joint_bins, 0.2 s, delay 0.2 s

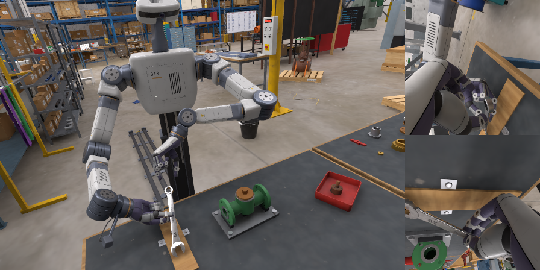R joints 34 22 -28 67 84 -89 128, 569 -87 924, 15 98 -10, -47 -2 -88, 0, tips 14 39 124, 23 53 125, 6 54 124, -10 43 56, -22 42 51. L joints 65 26 -87 118 37 -54 -5, 456 -73 1011, 53 -3 -85, 6 100 0, 27, tips 15 -18 124, 15 -76 125, 7 -43 74, -10 -40 66, -21 -39 59. Torso joints 807. Base. Camera 1121 -59 1492, -87 17 -45, 24 97 -9

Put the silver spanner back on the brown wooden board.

128 128 128 128 128 128 128 0 128 128 128 128 128 128 128 128 128 128 128 128 128 128 128 125 126 126 119 127 135 124 71 128 128 128 128 128 128 128 128 128 128 128 128 128 128 128 128 128 128 128
